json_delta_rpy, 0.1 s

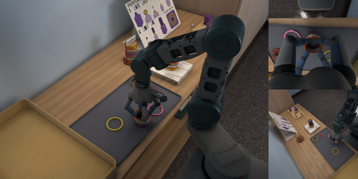R 437 -42 69, 0 0 -100, 72 70 0, 48, tips 0 -32 157, 34 0 158, 0 35 157, -33 0 158. Base. Camera 56 508 843, 44 -57 -69, -81 -59 -2

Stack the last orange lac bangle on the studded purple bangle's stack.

{"arm": {"grip": 0.21}}
